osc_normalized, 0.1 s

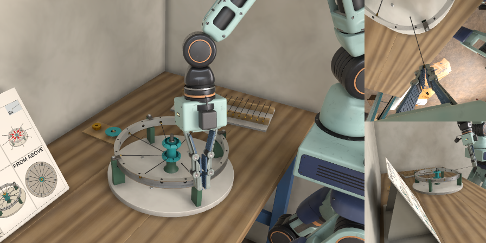R 254 325 177, -18 18 -97, -65 -76 -2, 5. Base. Camera -59 972 752, 42 -75 -51, -86 -51 3

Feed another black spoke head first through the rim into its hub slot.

[-0.054, 0.058, -0.048, -0.002, 0.026, -0.029, 1.00, 0.000, 0.000, 0.000]
